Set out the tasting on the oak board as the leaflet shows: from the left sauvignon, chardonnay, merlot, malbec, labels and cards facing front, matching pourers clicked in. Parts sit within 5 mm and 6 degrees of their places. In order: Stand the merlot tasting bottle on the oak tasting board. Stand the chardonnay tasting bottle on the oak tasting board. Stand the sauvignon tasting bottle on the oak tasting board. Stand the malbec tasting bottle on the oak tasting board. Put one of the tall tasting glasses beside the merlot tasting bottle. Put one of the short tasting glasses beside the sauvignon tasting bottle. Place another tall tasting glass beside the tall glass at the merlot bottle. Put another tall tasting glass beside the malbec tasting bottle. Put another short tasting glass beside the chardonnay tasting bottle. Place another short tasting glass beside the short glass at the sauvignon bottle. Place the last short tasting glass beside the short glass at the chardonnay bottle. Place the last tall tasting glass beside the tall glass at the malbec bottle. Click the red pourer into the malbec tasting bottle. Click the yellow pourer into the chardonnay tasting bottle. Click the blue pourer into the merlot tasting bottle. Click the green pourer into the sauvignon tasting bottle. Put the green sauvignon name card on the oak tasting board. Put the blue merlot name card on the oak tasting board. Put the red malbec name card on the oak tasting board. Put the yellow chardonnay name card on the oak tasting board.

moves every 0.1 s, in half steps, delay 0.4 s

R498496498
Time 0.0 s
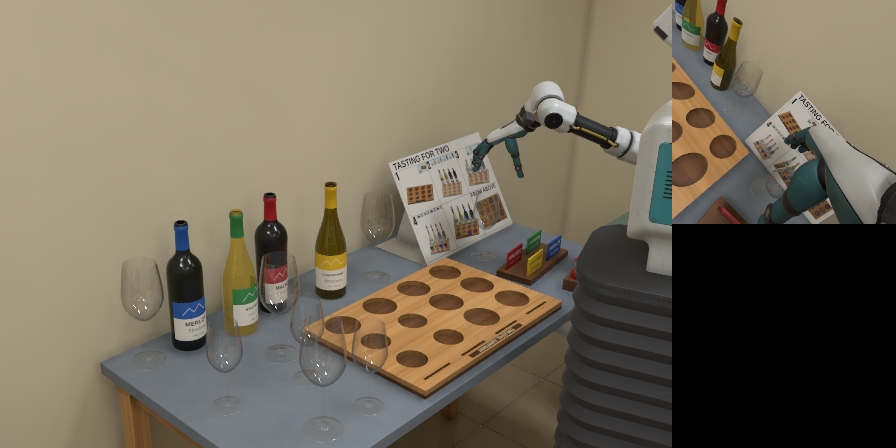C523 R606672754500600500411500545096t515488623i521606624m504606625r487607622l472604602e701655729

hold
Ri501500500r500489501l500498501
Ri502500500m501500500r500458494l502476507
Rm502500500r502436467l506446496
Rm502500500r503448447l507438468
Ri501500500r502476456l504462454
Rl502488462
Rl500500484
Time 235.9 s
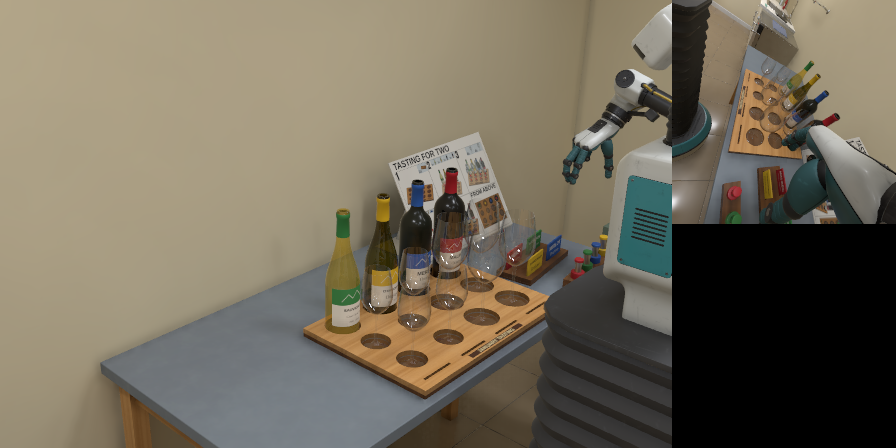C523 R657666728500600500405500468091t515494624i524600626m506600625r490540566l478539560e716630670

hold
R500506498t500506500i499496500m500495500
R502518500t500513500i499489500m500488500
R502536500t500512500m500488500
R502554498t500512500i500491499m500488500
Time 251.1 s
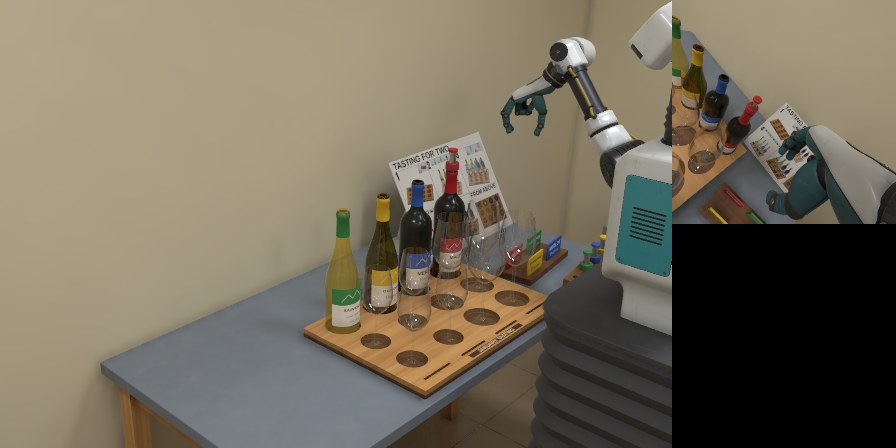C523 R619643748500600500411500545052t515513624i524581626m506580625r490540566l479539559e663644681

B501461441
B501469451
B501478465
B501491485
hold
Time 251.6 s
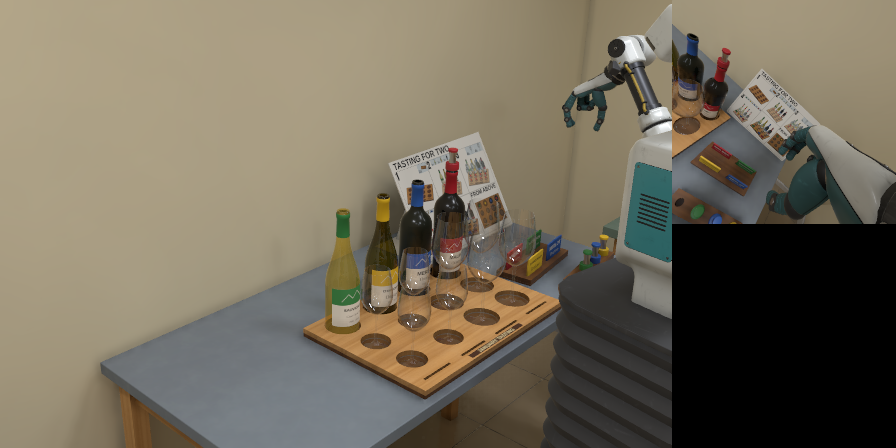C523 R666643762499600500420500561052t515513624i524581626m506580625r490540566l479539559e692643687

hold
hold
hold
hold
hold
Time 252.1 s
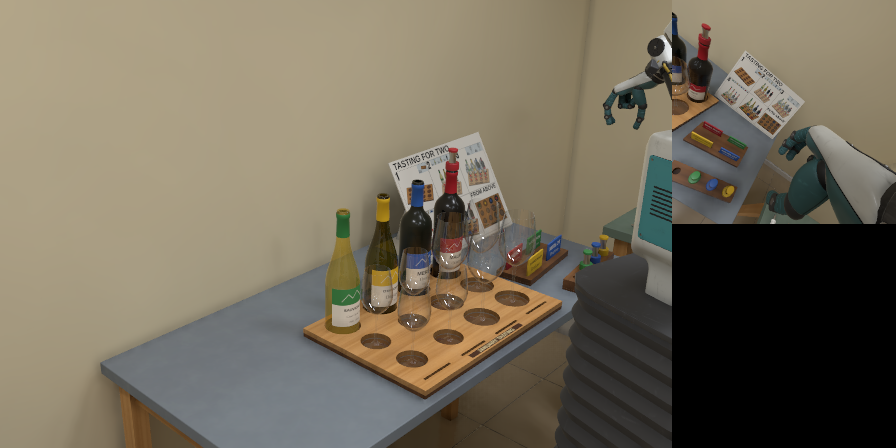C523 R685642764500600500426500567052t515513624i524581626m506580625r490540566l479539559e710644688

hold
hold
hold
hold
R498504498
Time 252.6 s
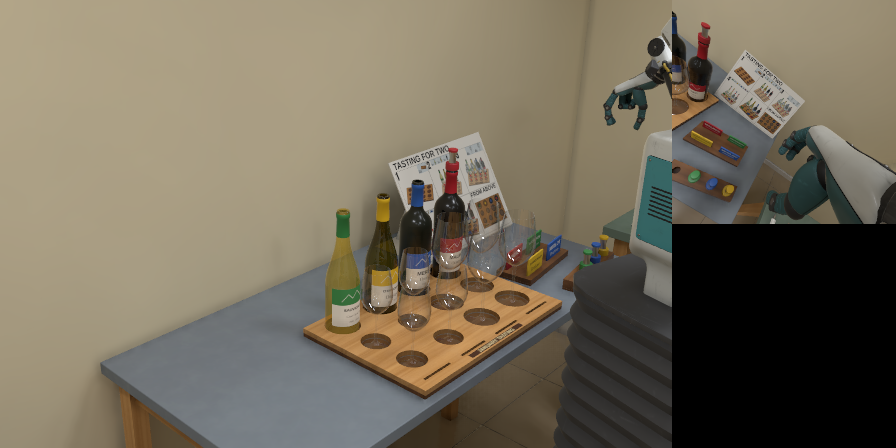C523 R687643765500600500426500567052t515513624i524581626m506580625r490540566l479539559e710643688

R496516500
R494538499
R492558499
R494578499
R494592499
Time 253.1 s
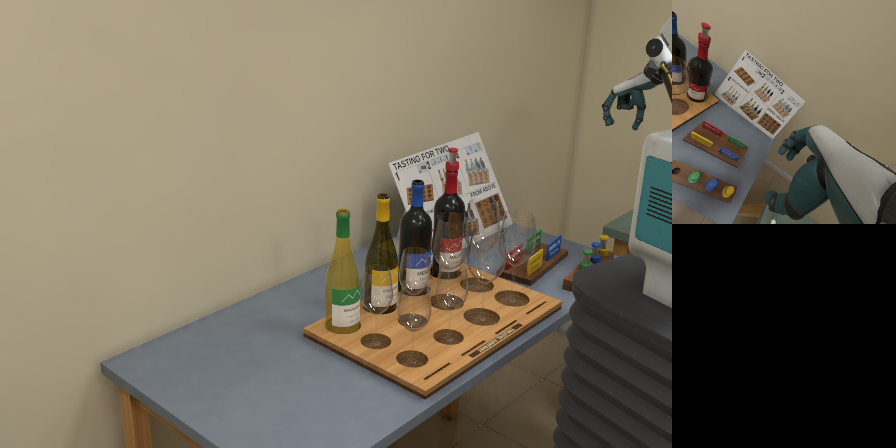C523 R686644764500600500426500567052t515513624i524581626m506580625r490540566l479539559e710644688

R496600498
R498604498
R498602496
R498602496
R498606496
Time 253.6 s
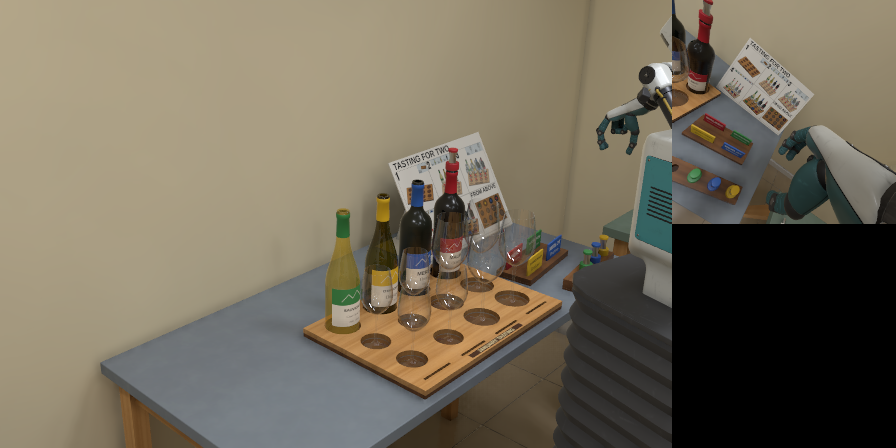C523 R684662765500600500426500567052t515513624i524581626m506580625r490540566l479539559e713652684

R498604498
R498602498
R498598498
R500586496
R500572496
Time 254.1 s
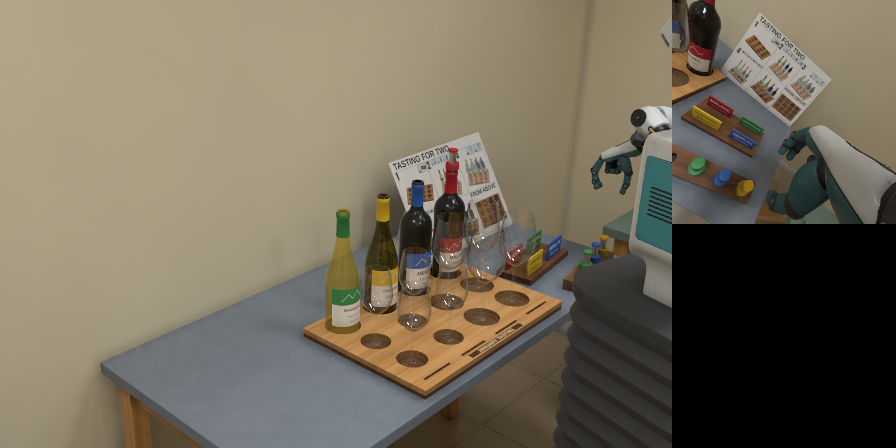C523 R684690765500600500426500567052t515513624i524581626m506580625r490540566l479539559e715664676

R500546498
R498528498
R498510496
hold
hold
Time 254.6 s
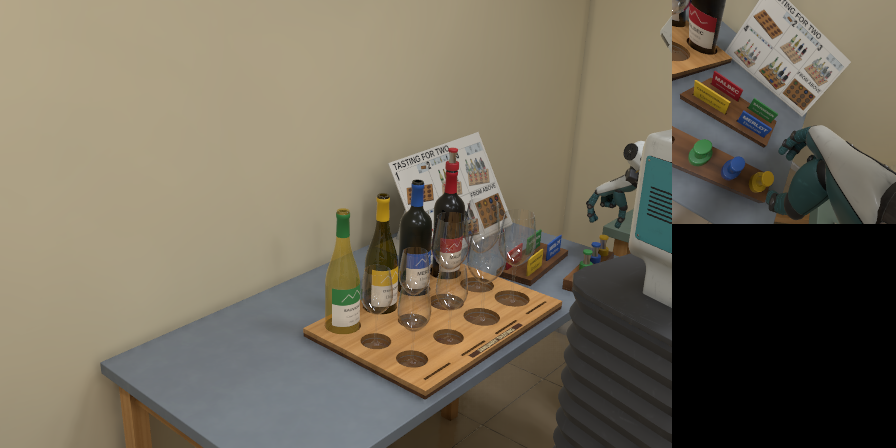C523 R684713765500600500426500567052t515513624i524581626m506580625r490540566l479539559e713670672

hold
hold
R500506498
R502520498
R502542498
R502556498
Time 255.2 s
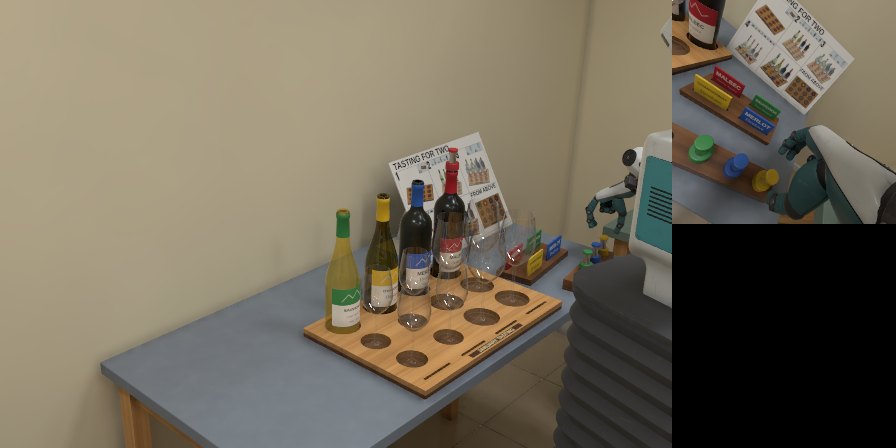C523 R684716765500600500426500567052t515513624i524581626m506580625r490540566l479539559e712670671

R500556498
R498546498
R498530498
R500518496
R500506496
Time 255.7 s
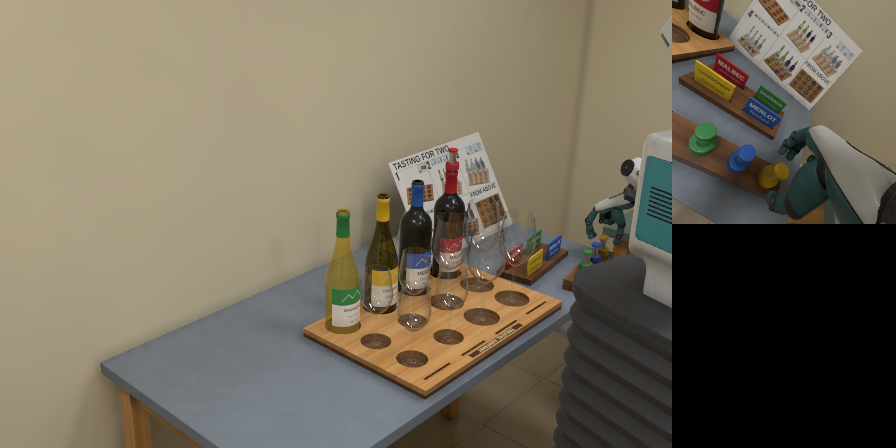C523 R685726765500600500426500567052t515513624i524581626m506580625r490540566l479539559e710671672

hold
hold
hold
hold
Rt500505500i500495500m500495500
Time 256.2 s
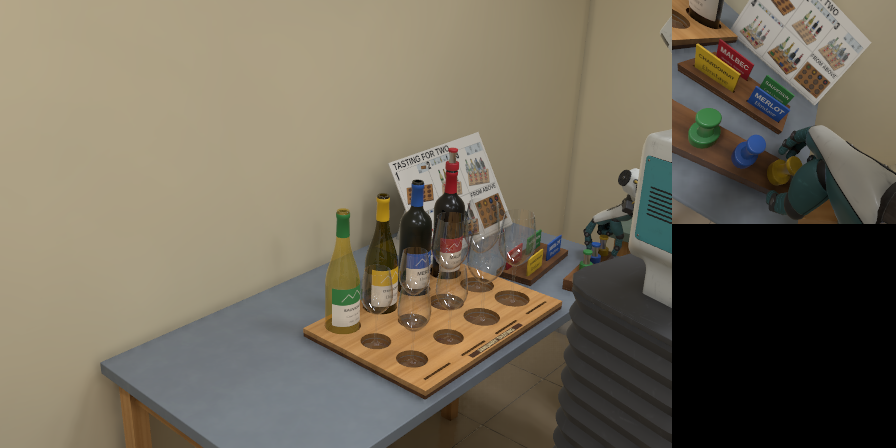C523 R685732765500600500426500567052t515513624i524581626m506580625r490540566l479539559e707671672

hold
Ri500495500m500495500
Rt500504500i500494500m500495500
Ri500494500m500495500
Rt500503500i500494500m500495500
Rt500503500i500494500m500495500
Rt500503500i500494500m500495500
Rt500503500i500494500m500495500
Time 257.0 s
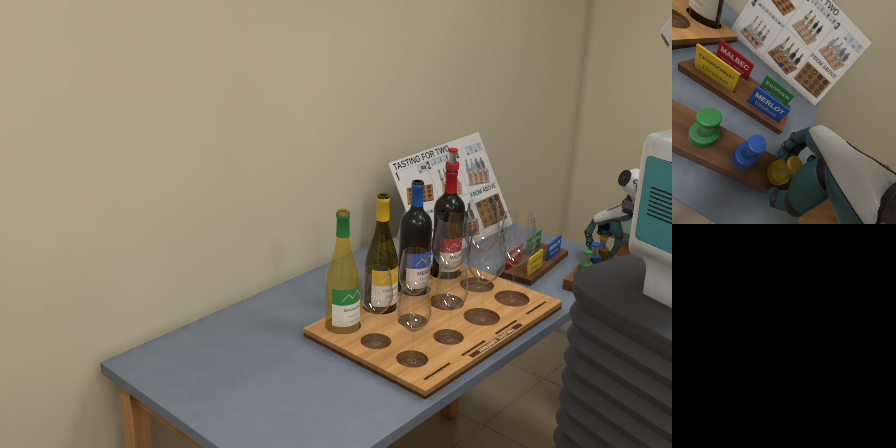C523 R685732765500600500426500567041t515518624i524575626m506574625r490540566l479539559e707671672

Rt500504500i500494499m500495500
Rt500499500i500498499m501500500
Rt501514497i498492497m500494497r500500499l500500499
Rt503529491i497485495m499487494r500500497l501500497
Rt504540484i497480493m499482492
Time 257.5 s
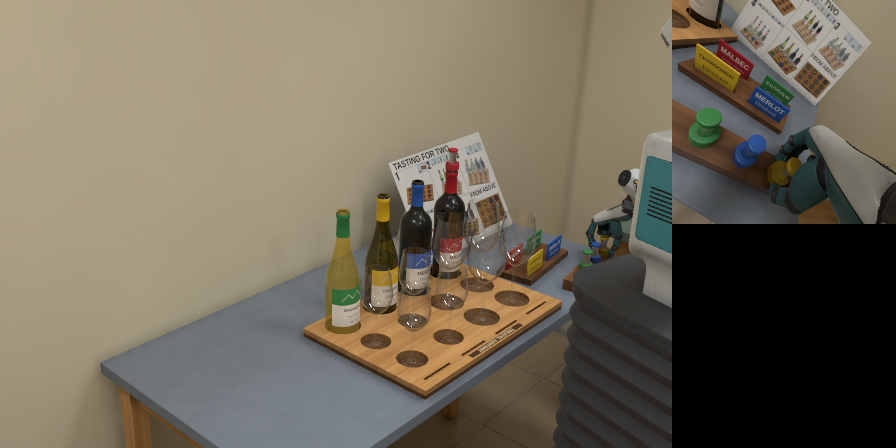C523 R685732765500600500426500567029t515522624i524566626m506567625r490540566l479539559e707671672

Rr500500497l501501497
Rt504538484i497479492m499482492r500500497l501501497
R498492498m499481491
R498486498r500500497l500500498
R496474498r500501497l500500498
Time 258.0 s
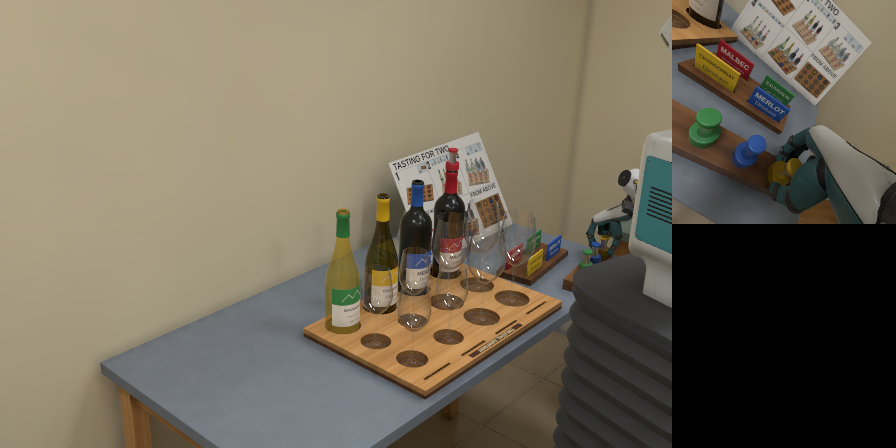C523 R685732765500600500426500567025t515525624i524564625m506565624r490540563l479539557e707671672

R494464495
R489450493500498500500
R483434492500496500500r499501498l500501499
R475418491500496500500
R469404491500496500500
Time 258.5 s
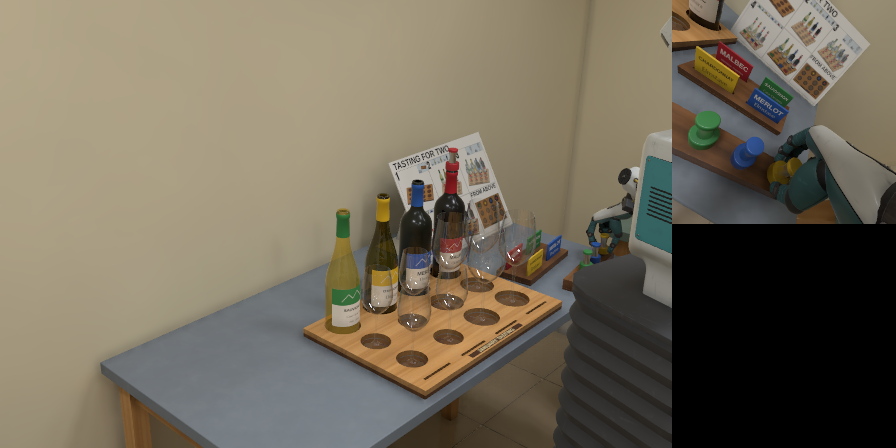C523 R685730766500600500426500567024t515525624i525564625m507565625r490540559l479540554e707671672

R463398488500494500500t505538484r500502499l500501499
R461396488500492500500
R461398488500492500500
R459398488498494500500
R459398488498494500500
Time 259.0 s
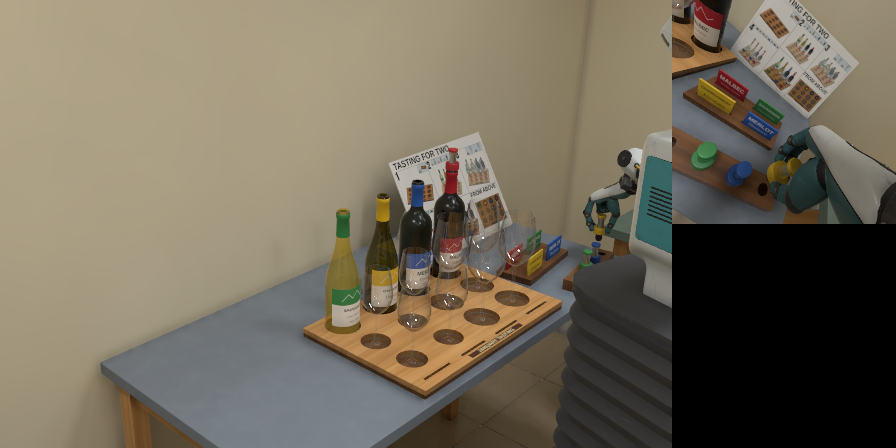C523 R680714764500600500424500565024t515525624i525564625m507565625r490541557l478541552e710671671

R457398487500492500500
R457398485500492500500
R457398485500494500500
R457398487500494500500
R457400487500492500500
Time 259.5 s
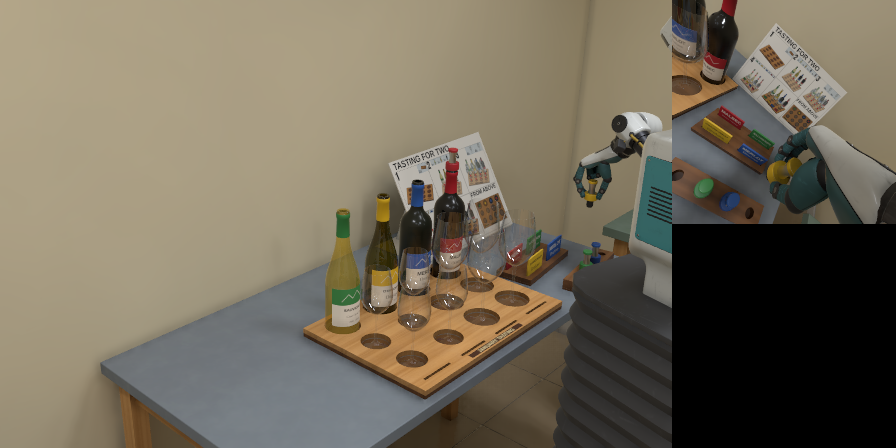C523 R670688762500600500420500561024t515525624i525564625m507565625r490543556l478542551e705667676

R457400487498492500500
R457402485498492500500
R461410486500494500500
R467424488500494500500
R477444492
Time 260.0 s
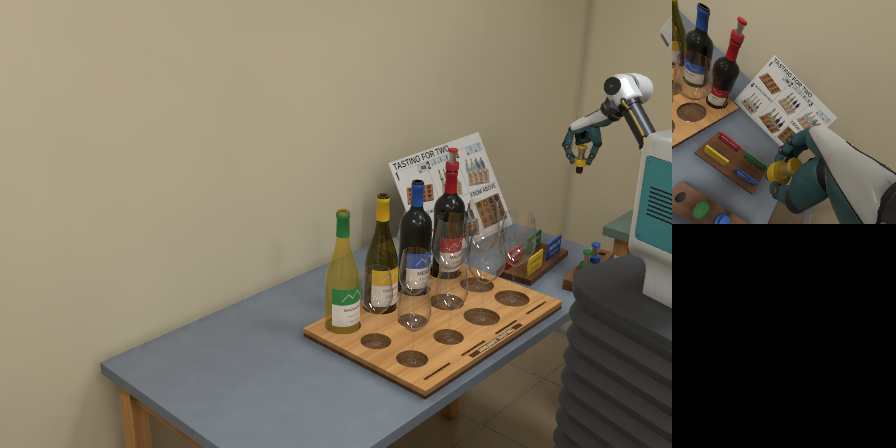C523 R659664759500600500417500555024t515525624i525564625m507565625r490543556l478542551e694658683

R487462493500498500500t506538483
R490478495
R496488496
hold
hold
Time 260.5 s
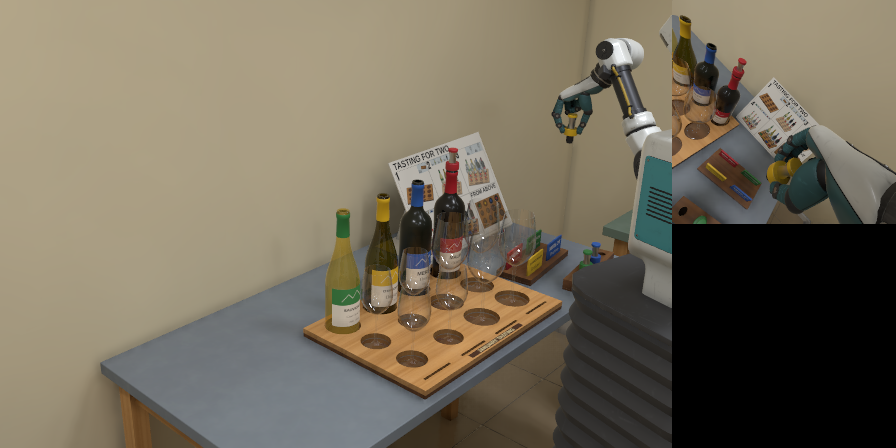C523 R650644757500600500414500551024t515525624i525564625m507565625r490543556l478542551e683645688

hold
B500502503
B500509513
B499519528
B499528542
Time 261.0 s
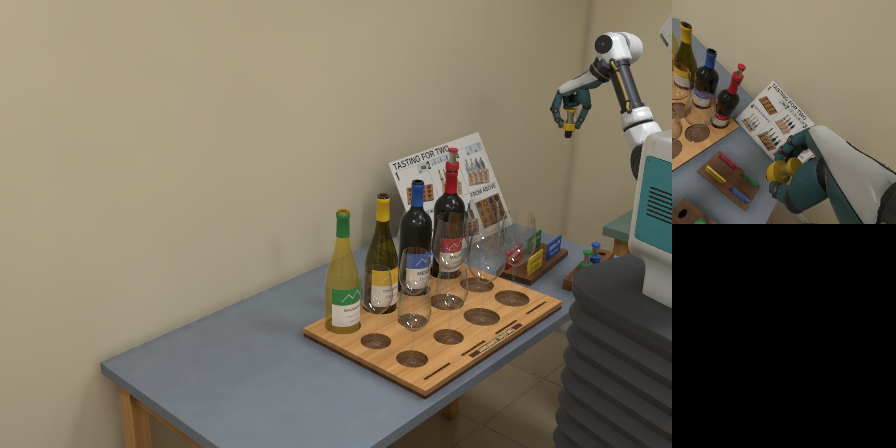C523 R649641757500600500414500550024t516525624i525564625m507565625r490543556l478542551e682644688

B499536553
B498543562
B497546568
B497548571
B497548571
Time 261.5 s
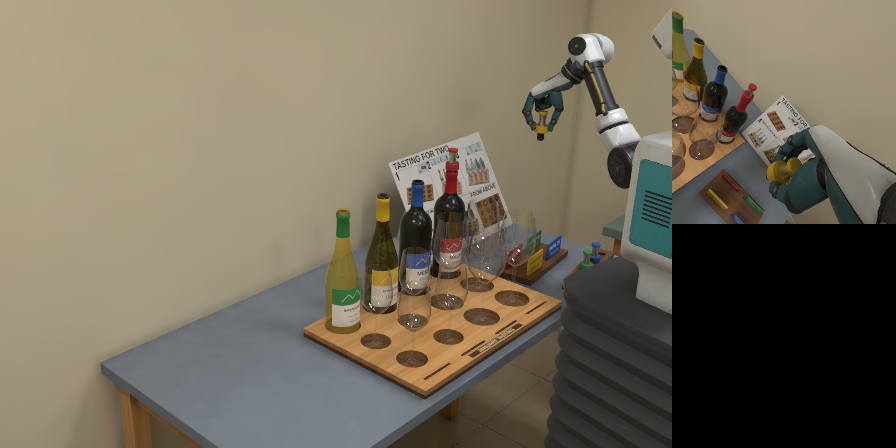C523 R625641750500600499409500542024t516525624i525564625m507565625r490543556l478542551e667644685

B497546569
B497542563
B498535552
B499527540
B499518527
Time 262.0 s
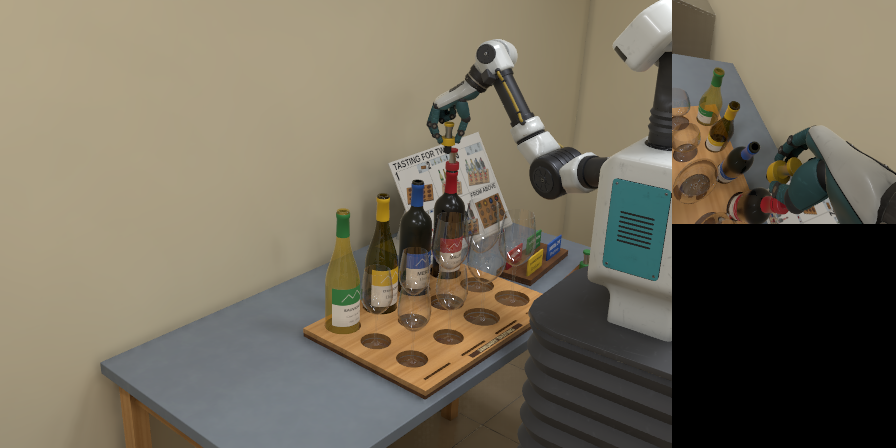C523 R563641720500600500401500517024t516525624i525564625m507565625r490543556l478542551e622644670

B499508513
hold
hold
hold
hold
